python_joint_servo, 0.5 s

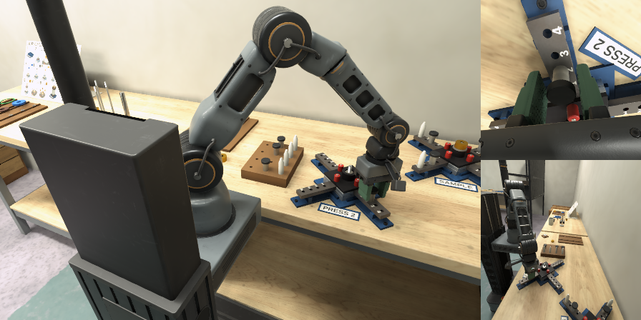R joints 56 30 107 0 44 84, 305 -368 924, -1 1 -100, -65 76 2, 36. Torso joints 515. Base. Camera -430 -374 1465, 74 40 -54, 45 -89 -5
arm.servo_j([0.980, 0.522, 1.862, -0.009, 0.772, 1.461])
arm.gripper.move(0.036)
torso.move(0.515)
base.move(0.000, 0.000, 0.000)

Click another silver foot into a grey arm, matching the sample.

arm.servo_j([0.891, 0.304, 2.002, -0.006, 0.850, 1.548])
arm.gripper.move(0.039)
